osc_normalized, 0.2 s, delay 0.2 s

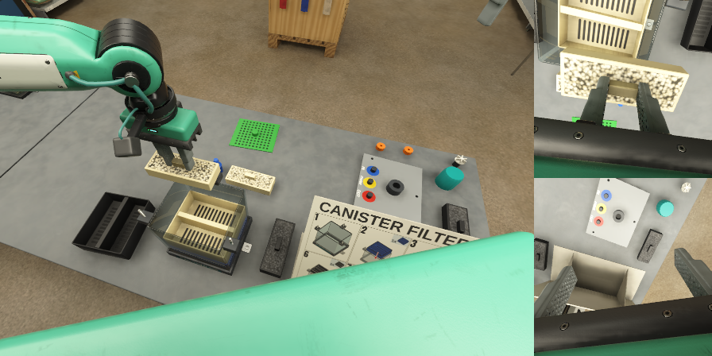R 457 -472 465, 0 0 -100, 0 -100 0, 110. L 452 95 249, 0 1 -100, 45 89 1, 31. Base. Camera 124 -15 634, 55 -11 -83, -19 -98 0

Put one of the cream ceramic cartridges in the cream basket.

[0.003, 0.003, 0.000, 0.000, 0.000, 0.000, -1.00, -0.026, -0.023, -0.080, 0.012, 0.008, -0.018, 0.60, 0.000, 0.000, 0.000]
